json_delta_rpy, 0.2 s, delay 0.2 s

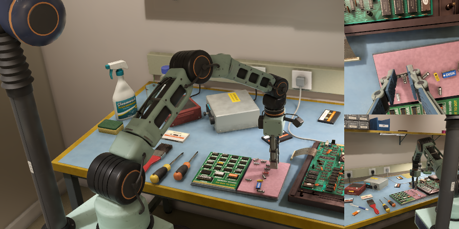R 647 -89 879, -1 0 -100, -93 -37 1, 24. Base. Camera -585 -769 1815, 65 60 -46, 63 -77 -10

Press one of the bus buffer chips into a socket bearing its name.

{"arm": {"position": {"x": -9.7, "y": 20.6, "z": -0.1}, "rotation": {"roll": 0.0, "pitch": -0.1, "yaw": 8.3}, "grip": 0.00}}
